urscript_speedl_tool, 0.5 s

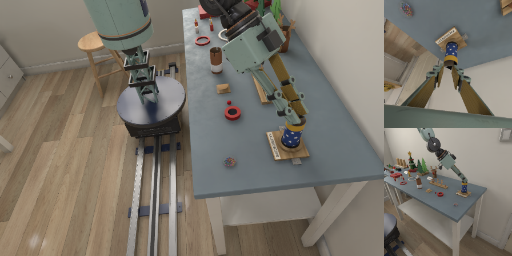R 201 483 440, 48 75 -45, 68 1 74, 29. Base. Camera 628, -10 75 65, 99 14 0

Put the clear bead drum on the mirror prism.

speedl(in_tool([0.000, 0.000, 0.000, 0.00, 0.00, 0.00]), a=5)
rq_move(161)
set_base([0.000, 0.000, 0.000])
